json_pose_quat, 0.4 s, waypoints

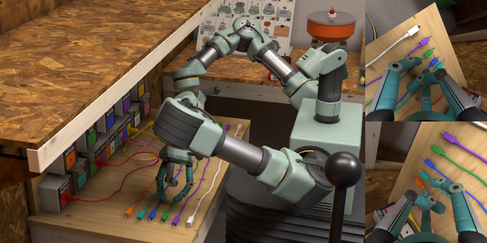R 462 -254 47, 2 -59 -81, -4 81 -59, 28, tips 0 28 102, 16 9 147, -17 9 146. L 391 241 47, 2 59 -81, 2 81 59, 29, tips 0 -28 102, 17 -10 146, -17 -10 146. Base. Camera -33 1433 846, 28 -86 -42, -95 -30 -1
{"right": {"position": [0.462, -0.254, 0.047], "rotation": [0.005, -0.022, 0.950, -0.310], "gripper": 0.028, "thumb": [0.000, 0.028, 0.102], "index": [0.016, 0.009, 0.147], "middle": [-0.017, 0.009, 0.146]}, "left": {"position": [0.391, 0.241, 0.047], "rotation": [0.006, 0.012, 0.951, 0.308], "gripper": 0.029, "thumb": [0.000, -0.028, 0.102], "index": [0.017, -0.010, 0.146], "middle": [-0.017, -0.010, 0.146]}, "base": [0.000, 0.000, 0.000]}

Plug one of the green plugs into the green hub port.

{"right": {"position": [0.461, -0.272, 0.016], "rotation": [0.003, -0.014, 0.950, -0.310], "middle": [-0.017, 0.010, 0.146]}, "left": {"position": [0.391, 0.262, 0.016], "rotation": [0.001, 0.000, 0.951, 0.308], "index": [0.018, -0.010, 0.146]}}
